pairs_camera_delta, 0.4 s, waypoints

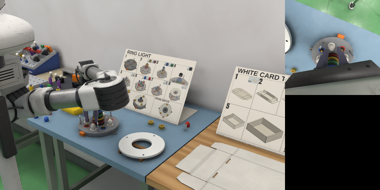R -218 101 1319, 2 92 39, -99 -2 11, 30. Base. Camera 668, -2 -92 -38

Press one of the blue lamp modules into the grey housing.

position x=-69 y=-38 z=+24 rotation rx=-0.2 ry=+0.4 rz=+0.3 grip=+9 | base forward=+0 left=+0 turn_left=+0.0
